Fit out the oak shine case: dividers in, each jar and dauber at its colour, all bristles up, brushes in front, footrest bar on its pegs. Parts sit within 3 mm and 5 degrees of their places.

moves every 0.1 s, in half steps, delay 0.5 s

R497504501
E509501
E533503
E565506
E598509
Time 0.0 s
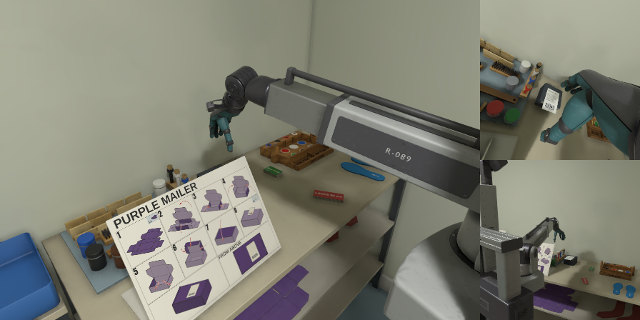C527 R480593473499600501451499587093t515490622i521603619m504605623r487605619l472601598e512550435

E621512
E631513
E626512
E607510
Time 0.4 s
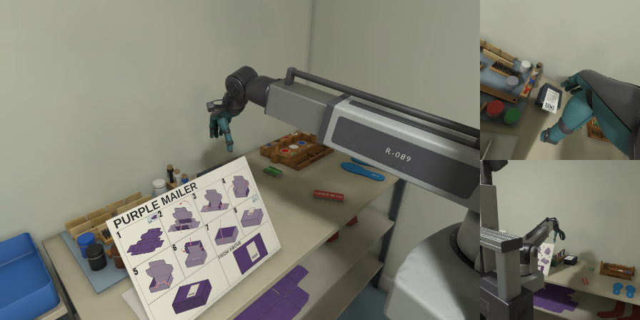C527 R480593473499600501451499587093t515490622i521603619m504605623r487605619l472601598e512550435

E576507
R496504501
hold
hold
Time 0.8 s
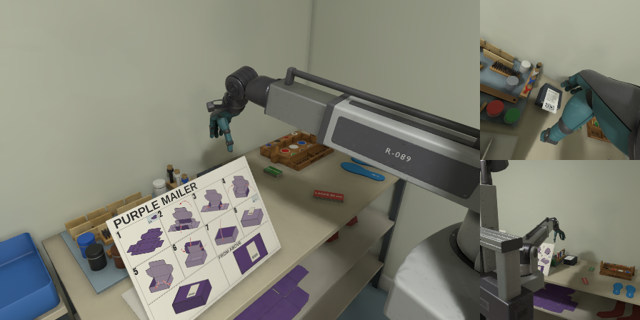C527 R480593473499600501451499587093t515490622i521603619m504605623r487605619l472601598e512550435

hold
hold
hold
hold
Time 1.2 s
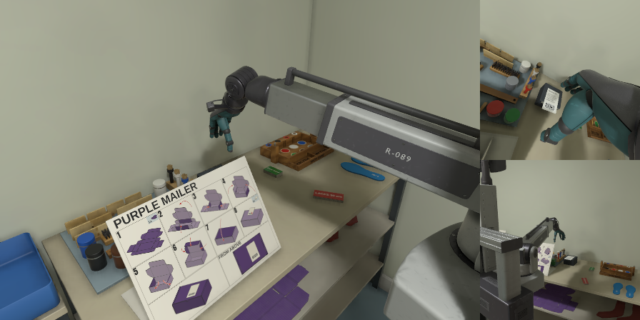C527 R480593473499600501451499587093t515490622i521603619m504605623r487605619l472601598e512550435

E494499
E476496
E447490
E415484
E386479
E364475
E352472
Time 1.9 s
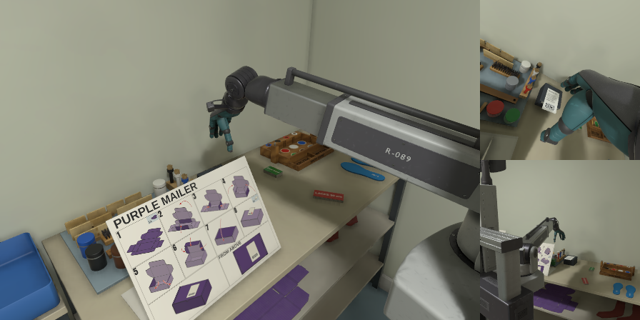C527 R480593473499600501451499587093t515490622i521603619m504605623r487605619l472601598e512550435

E350472
E359474
E378477
E406482
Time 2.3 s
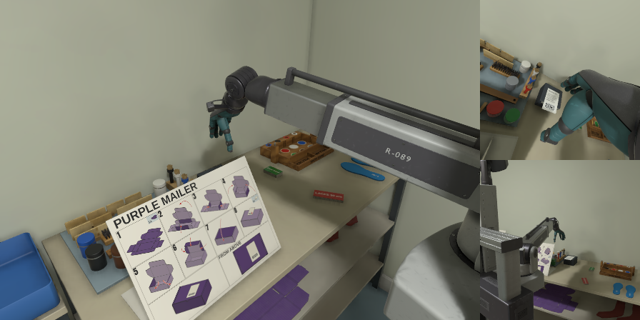C527 R480593473499600501451499587093t515490622i521603619m504605623r487605619l472601598e512550435

E440489
hold
hold
hold
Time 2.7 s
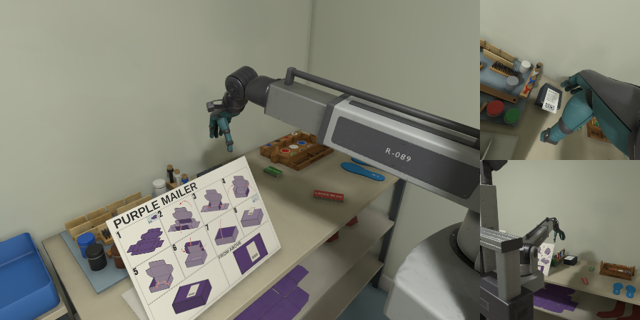C527 R480593473499600501451499587093t515490622i521603619m504605623r487605619l472601598e512550435

hold
hold
hold
hold
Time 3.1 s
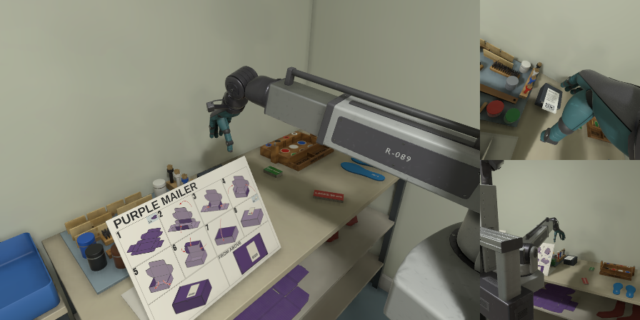C527 R480593473499600501451499587093t515490622i521603619m504605623r487605619l472601598e512550435

R498498502e529484496
R498484502e529470496
R496472499e529456496
R496470499e527456494
R498482502e527468494
R498496502
hold
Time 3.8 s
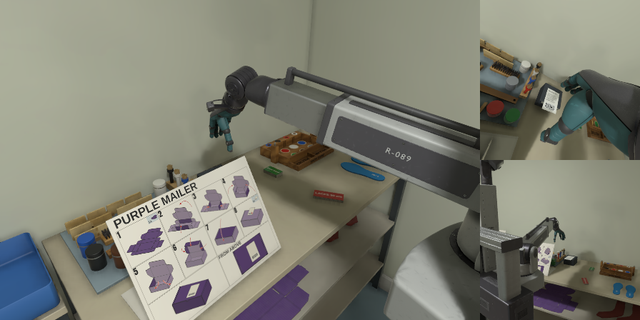C527 R480593473499600501451499587093t515490622i521603619m504605623r487605619l472601598e512550435

hold
hold
R507502505
R521502509
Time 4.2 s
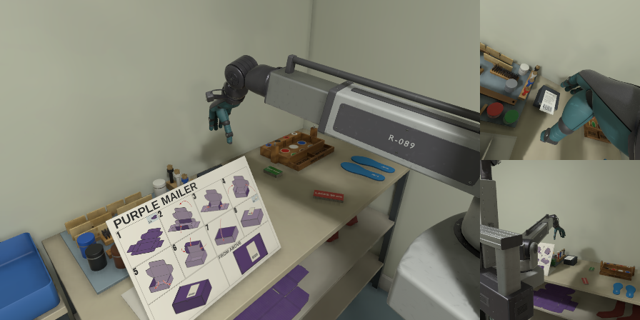C527 R480586473499600501451499587093t515490622i521603619m504605623r487605619l472601598e512543435

R536500516
R552498520
R569498527
R582496531
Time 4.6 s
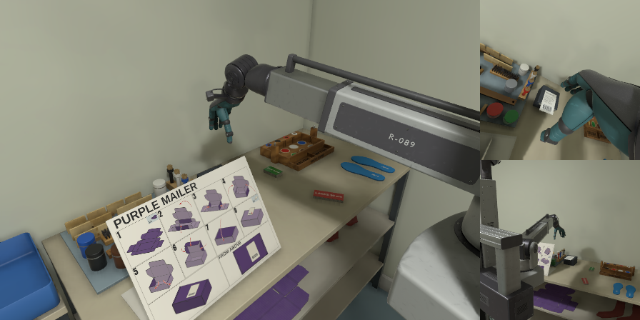C527 R480586473499600501451499587093t515490622i521603619m504605623r487605619l472601598e512543436

R590496534
R592496534
R592496534
R592494534
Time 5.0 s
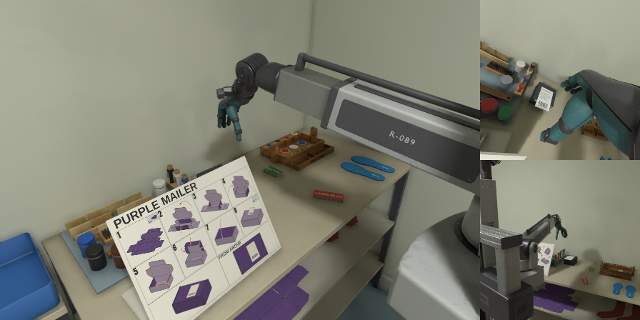C527 R488586476499600501451499587093t515490622i521603619m504605623r487605619l472601598e519543438

R592494536
R592496536
R592496534498500498500
R592496534
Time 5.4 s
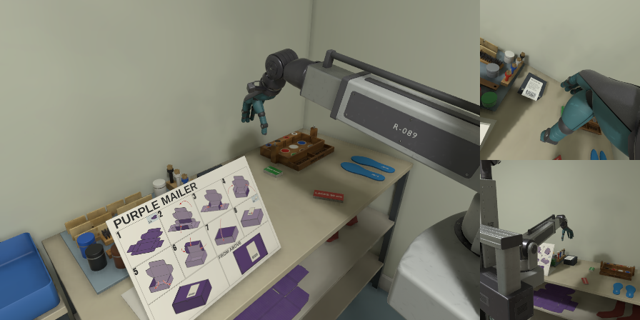C527 R508584483499600501451499587093t515490622i521603619m504605623r487605619l472601598e537541442

R592496534
R592494534
R592494536
R590496536
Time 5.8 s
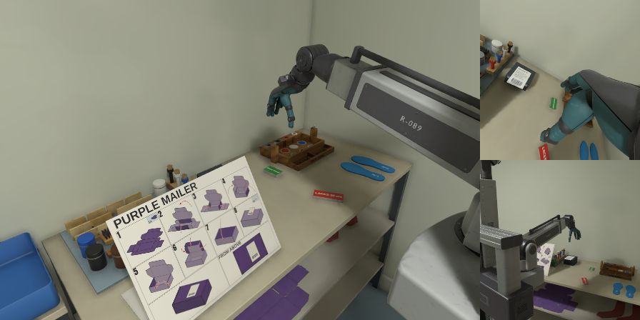C527 R530582491499600501451499587093t515490622i521603619m504605623r487605619l472601598e555540448

R592496534
R592496534
R592496536
R592498536
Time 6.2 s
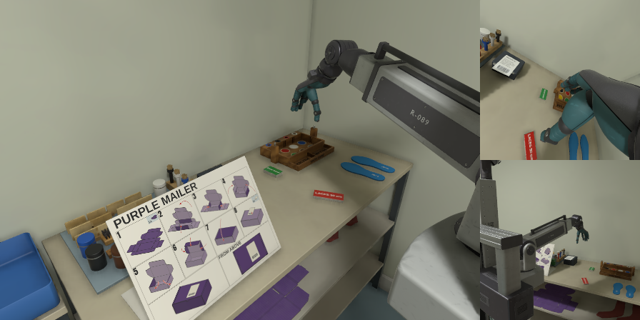C527 R554580499499600500451499587093t515490622i521603619m504605623r487605619l472601598e577537456

R590502534
R584506531
R571512527
R555518523
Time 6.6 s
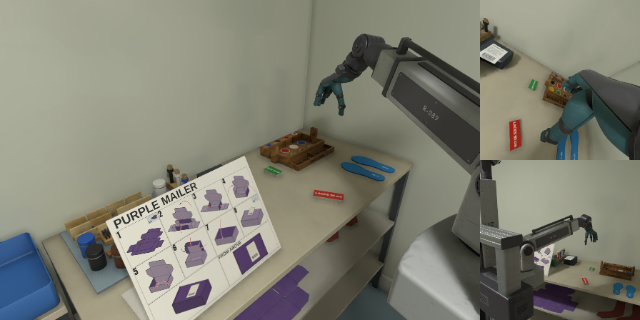C527 R572578506499600500451499587093t515490622i521603619m504605623r487605619l472601598e589536460

R534520515
R517520509
R503514505
R498508502
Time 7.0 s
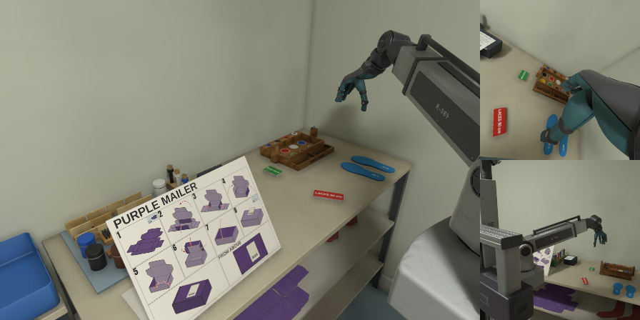C527 R593578513500600500451499587093t515490622i521603619m504605623r487605619l472601598e606535467

hold
hold
hold
hold
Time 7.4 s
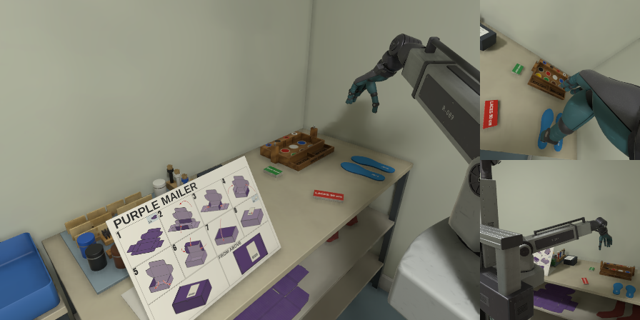C527 R602582517500600500451500587093t515490622i521603619m504605623r487605619l472601598e614538470

R493504503
R491506503
hold
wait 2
B500501500
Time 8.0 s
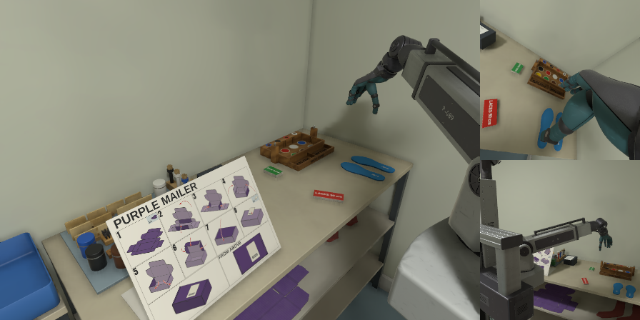C527 R603582517500600500451500587093t515490622i521603619m504605623r487605619l472601598e614539470

B500505501
B500510502
B500515502
B500520502
B500525503
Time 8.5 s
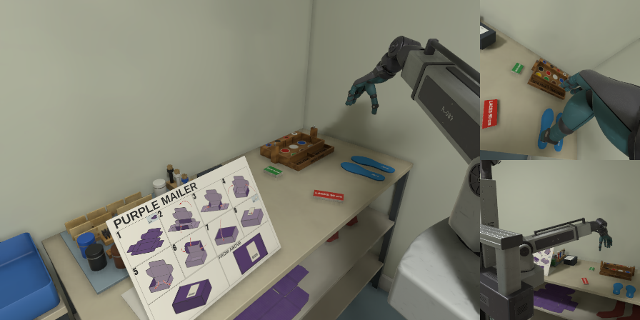C527 R602583517500600500451500587093t515490622i521603619m504605623r487605619l472601598e613539471

B500530505
B500535505
B500539505
B500545503
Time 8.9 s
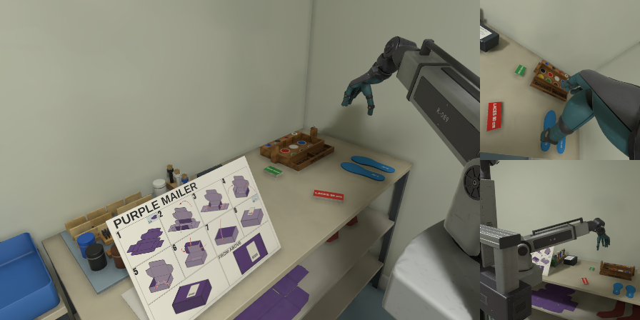C527 R597583514500600500451500587093t515490622i521603619m504605623r487605619l472601598e609539468

B500549505
B499551508
B499553509
B500556509
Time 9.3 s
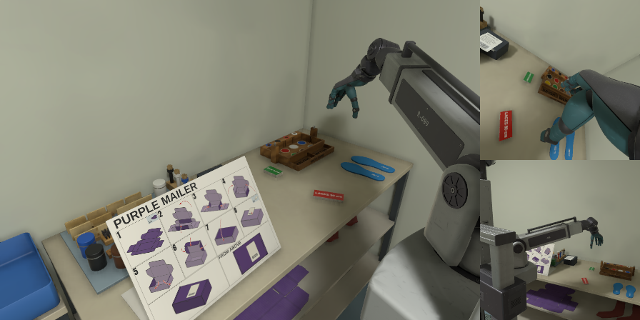C527 R578584510500600499449501586093t515490622i521603619m504605623r487605619l472602598e592539459

B501559509
B500562510
B500564510
B500567510
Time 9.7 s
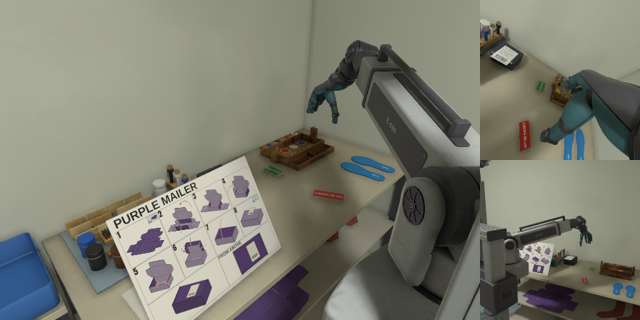C527 R560583496500600501448500585093t515490622i521603619m504605623r487605619l472602598e577538448

B500569510
B499570510
B499572511
B499574511
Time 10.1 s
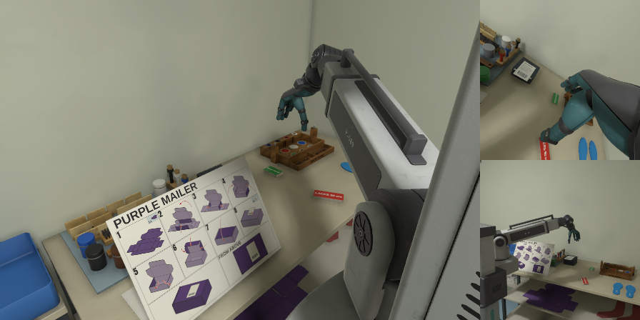C527 R531583482500600500445500584093t515490622i521603619m504605623r487605619l472602598e552538434

B500572510
B500571510
B500570510
B500569510
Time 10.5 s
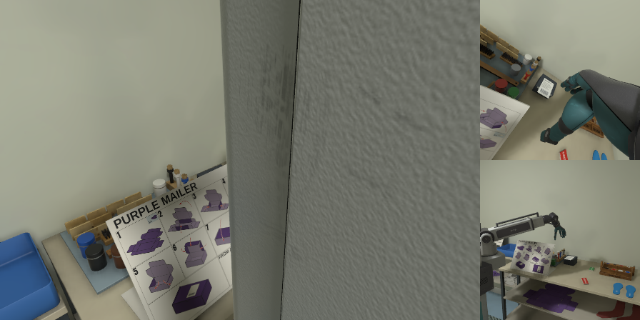C527 R500581461501600501443499582093t515490622i521603619m504605623r487605619l472602598e523538419

B500568509
B500567509
B500566509
B499563509
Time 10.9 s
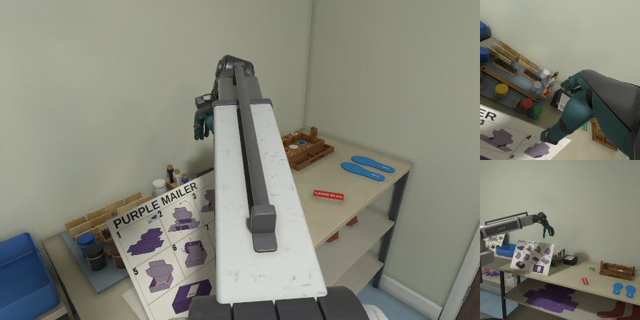C527 R469583444500600500440500580093t515490622i521603619m504605623r487605619l472602598e494540402

B499561509
B500558509
B500555508
B500551507
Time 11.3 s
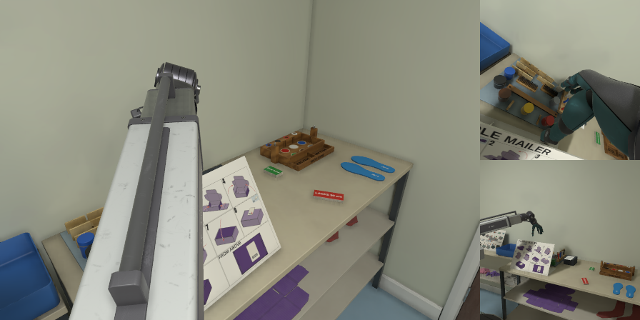C527 R436583422500600500438500578093t515490622i521603619m504605623r487605619l472602598e459540379

B500548507
B500544506
B500540506
B500535505
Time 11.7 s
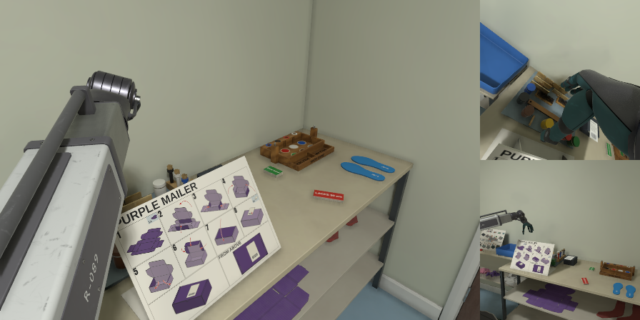C527 R414583406500600501436500577093t515490622i521603619m504605623r487605619l472602598e440540366

B500530504
B500526504
B500522503
B500517502
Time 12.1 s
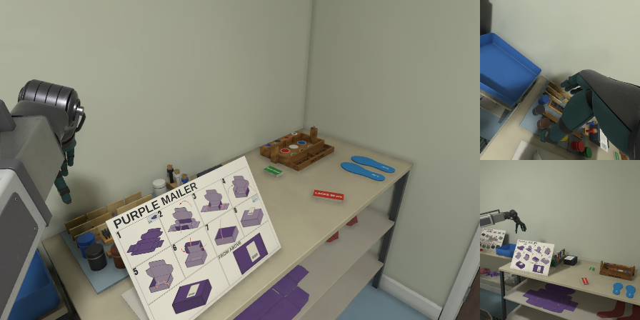C527 R395583392500600501434500575093t515490622i521603619m504605623r487605619l472602598e421540351

B500511502
B500506501
B502502500
B509501500
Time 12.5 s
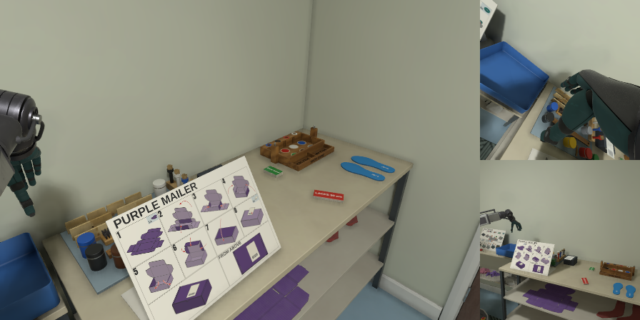C527 R382583382500600501433500574093t515490622i521603619m504605623r487605619l472602598e407540340

B521502501
B533503501
B543504500
B551505500
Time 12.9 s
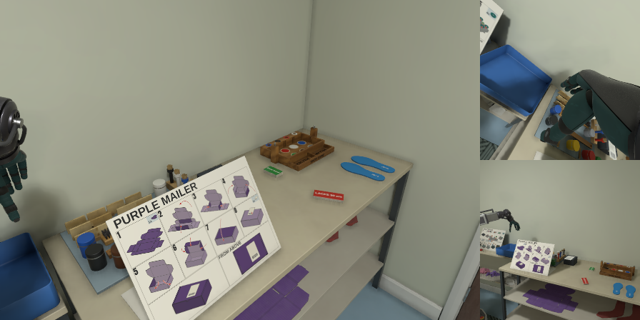C527 R379583380500600501433500574093t515490622i521603619m504605623r487605619l472602598e404540338

B556505501
B557505501
B556505501
B552504501
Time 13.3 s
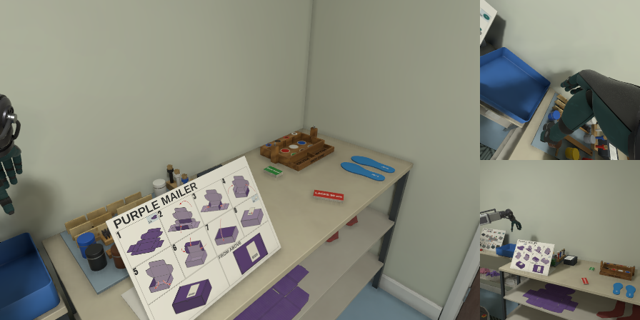C527 R371583387500600501433500574093t515490622i521603619m504605623r487605619l472602598e397540344

B546504501
B537503501
B527502500
B514501500
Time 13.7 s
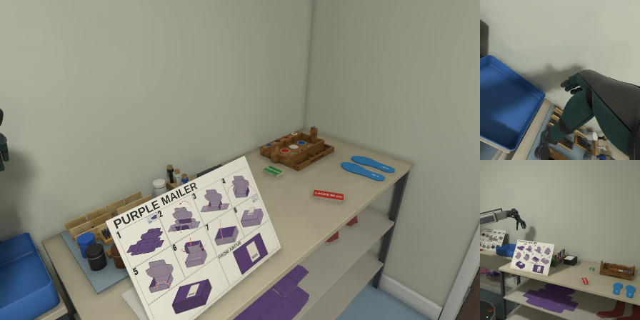C527 R352583404500600500433500574093t515490622i521603619m504605623r487605619l472602598e380540360

hold
hold
hold
hold
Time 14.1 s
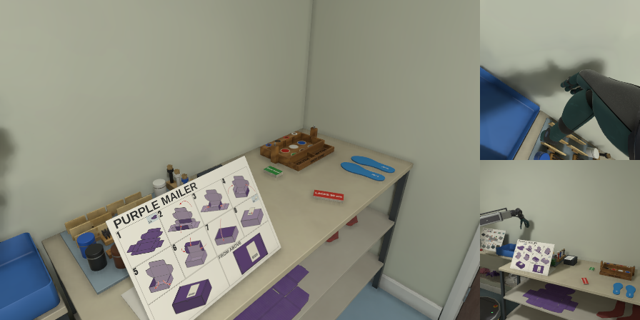C527 R337583417500600500433500574093t515490622i521603619m504605623r487605619l472602598e364540374

hold
hold
hold
hold
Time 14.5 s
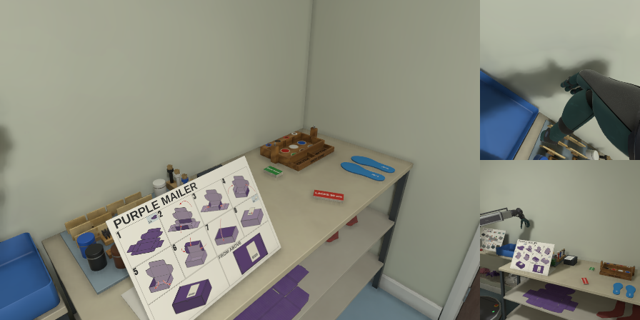C527 R337582418500600501433500574093t515490622i521603619m504605623r487605619l472602598e362540377

Rr500499500
Ri501500500m501500500r500482503l500494503
Ri502500500m502500500r501452496l501474507
Ri502500500r502438475l507445495
Rr503449462l509442475
Rr503473464l507461467
Rr501492484l504485478
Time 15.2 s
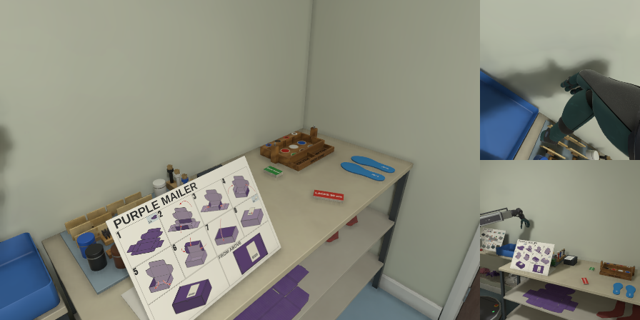C527 R336583418500600500433500574093t515490622i521603619m504605623r487604620l472601599e362540377

Rr501498495l503496490
R499504502t500502500i500499501m500498500r500499495l502499495
R505510509t500505500i500496502m500495500
R514518514t500508500i500493502m500492500
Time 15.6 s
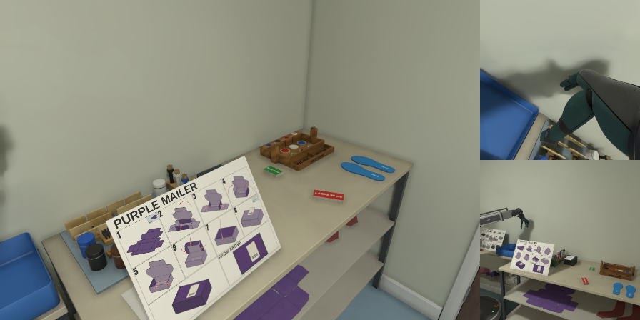C527 R336583418500600500433500574093t515490622i523603619m506605623r490536593l479540589e362540377

R523528524501500503500t500510500i500491503m500490500
R531536534503500503500t500511500i500490502m500489500
R541548543504500502500t500511500i500492502m500489500l500500501
R550556548504500502500t500511500i500491501m500489500
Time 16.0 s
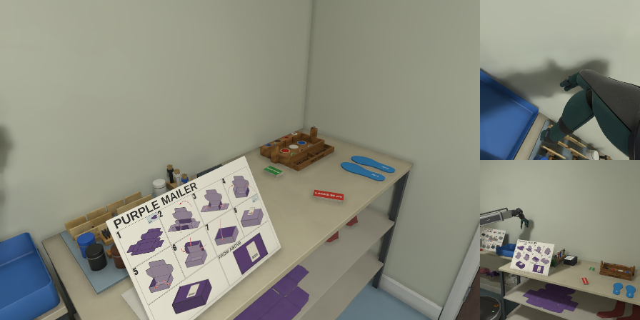C527 R337583419500600501433500574093t515491622i523603619m506604623r491531580l482533571e362540377

R552560553505500504500t500509500i500491501m501489500
R555562557505500504500t500507500i500489500m501489500
R555564555503500503500t500505500i500490500m500489500
R555562555503500503500t500505500i500492500m500489500
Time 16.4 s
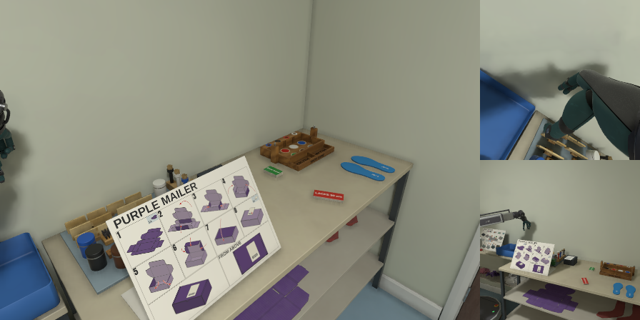C527 R343589425499600502432498574073t515503622i523592622m506592623r491531579l482533570e367544381

R555562557506500502500t500506500i500493500m500489500
R555562557506502502500t500507500i500493500m500495500
R554564554505502504500t500507500i500492500m500495500
R551564555505500504500t500508500i500493500
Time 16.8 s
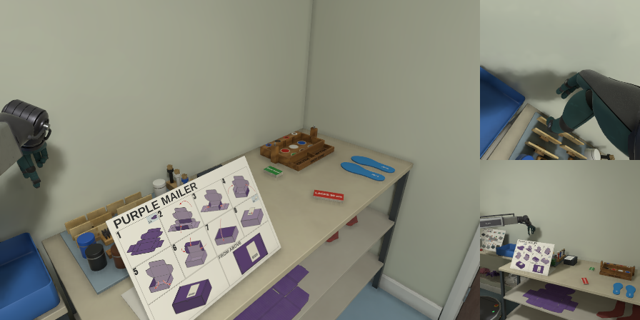C527 R355602437496600504432494573049t515514622i523579623m507577623r491531579l482532570e377556391

R545564553504500502500t500505500m500498500
R537564552504500502500t500505500
R525562545506500502500t500502499i500498499m500499499
R517558539t500507497i500496499m500497498r500499497l501500499
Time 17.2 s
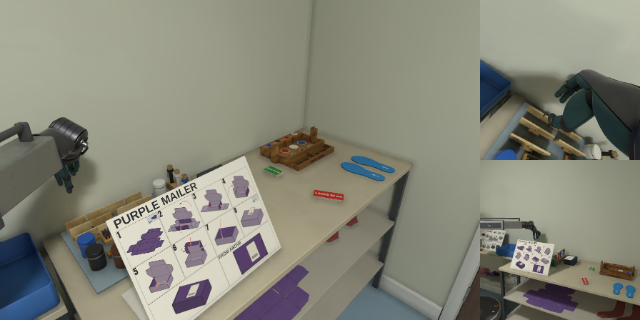C527 R367616449493599507433490573031t515522622i523570623m506566623r491531579l482532570e389568402

R510554534504502502500t499502500i501500500m500501500r500500499l501500500
R504548532503500503500m500501501
R501538524l500500501
R498526516i500501500
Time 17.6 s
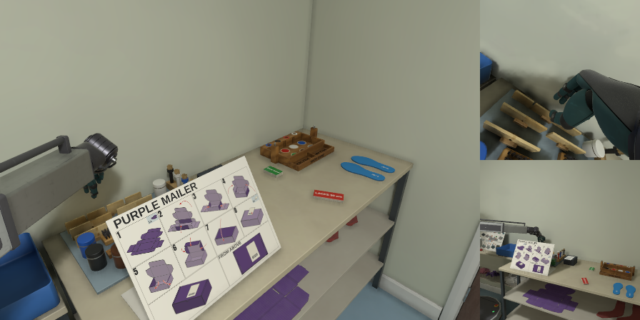C527 R377629461490599510433486573021t516528622i523564623m506564623r491531579l482532570e399581413

R495516507
R497506501
hold
hold
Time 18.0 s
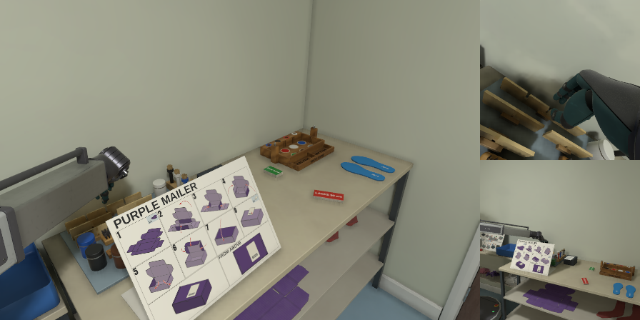C527 R379640468488599512433483573018t515531622i524563623m506564623r491531578l482532570e403592420

hold
hold
hold
R500502500
hold
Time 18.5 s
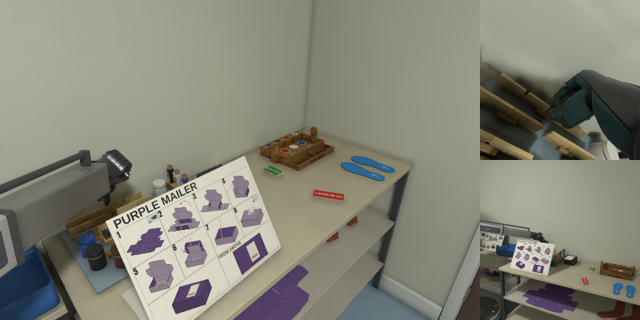C527 R379643470488599512433483573018t515531622i524564623m506564623r491531578l482532570e403595422

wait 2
R496512505502502501500
R494522509
R494534509
R495542507
R497540503
R497530501
R497516501
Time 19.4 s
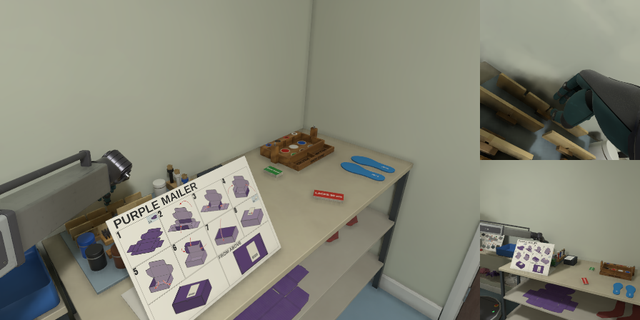C527 R379644470488598513434482573018t515531622i524564623m506564623r491531578l482532570e402597422

hold
hold
hold
Rt502513497i497493498m498494498
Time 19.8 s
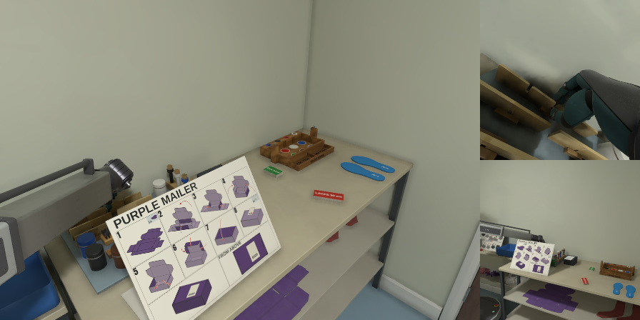C527 R378651471488598513434482573018t515531622i524564623m506564623r491531578l482532570e402603423

Rt503517494m498492497
Rt503517494i498492498m499493497
Rt503515494i499492498m500493497
Rt503516492m500493497
Rt503517490
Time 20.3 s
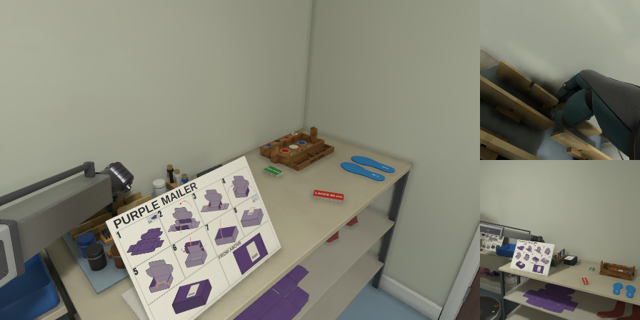C527 R378653472488598513434482573017t515531622i524564623m506564623r491531578l482532570e402604423

Rt503517490i500493497
hold
Rm500493496
Rt502516491
